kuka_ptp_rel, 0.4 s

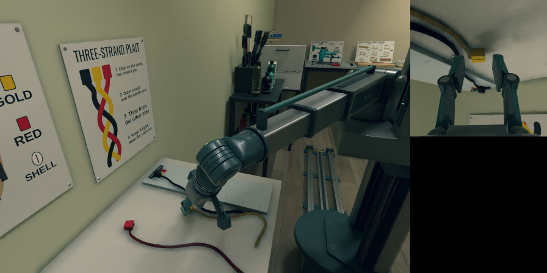R joints -60 87 164 164 -30 -90 94, 534 619 825, 41 -28 -87, 55 83 0, 37. Torso joints 567. Base. Camera 314 1060 1271, 34 -83 -43, -93 -37 -2

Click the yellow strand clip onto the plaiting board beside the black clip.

PTP_REL {A1 0.71, A2 -1.24, A3 0.4, A4 0.4, A5 -0.04, A6 1.43, A7 0.00}
